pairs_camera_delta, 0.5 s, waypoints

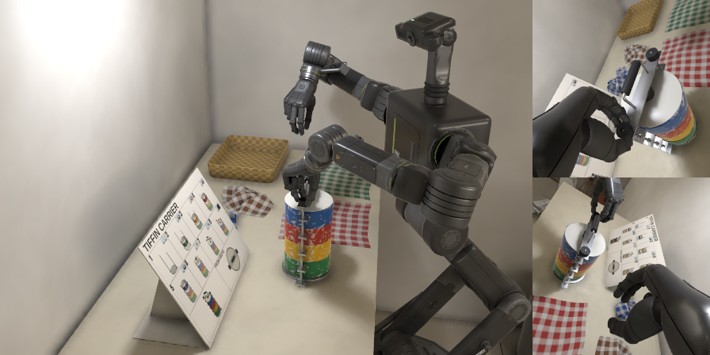R 109 -148 1699, 0 90 43, -52 37 -77, 30, tips 15 24 124, 24 70 126, 7 70 126, -10 40 66, -22 39 60. L 97 55 1449, 0 89 45, 53 38 -76, 19, tips 14 -31 124, 24 -64 125, 7 -66 125, -10 -43 56, -22 -42 51. Base. Camera 954, 0 -90 -44

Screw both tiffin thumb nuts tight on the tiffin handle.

R: position x=+0 y=-1 z=+1 grip=+1 thumb thumb_x=+0 thumb_y=+0 thumb_z=+0 index index_x=+0 index_y=+0 index_z=+0 middle middle_x=+0 middle_y=+0 middle_z=+0 ring ring_x=+0 ring_y=+0 ring_z=+0 little little_x=+0 little_y=+0 little_z=+0 | L: position x=+1 y=+0 z=+1 rotation rx=-0.2 ry=+0.0 rz=-0.1 grip=+10 thumb thumb_x=+0 thumb_y=+5 thumb_z=+0 index index_x=+0 index_y=-5 index_z=+0 middle middle_x=+0 middle_y=-5 middle_z=+0 ring ring_x=+0 ring_y=+0 ring_z=+0 little little_x=+1 little_y=+2 little_z=+2 | base forward=+0 left=+0 turn_left=+0.0
